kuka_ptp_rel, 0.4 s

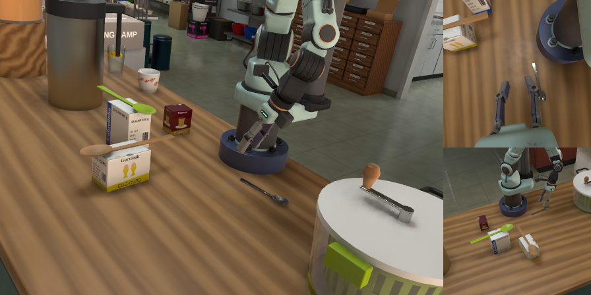R joints -42 23 22 140 28 37 134, 149 122 123, 6 -42 -91, -99 -13 0, 31. Camera 736 658 464, -63 -66 -41, -76 64 14

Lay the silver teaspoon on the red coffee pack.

PTP_REL {A1 -6.49, A2 11.62, A3 2.68, A4 0.38, A5 0.56, A6 -8.26, A7 11.35}
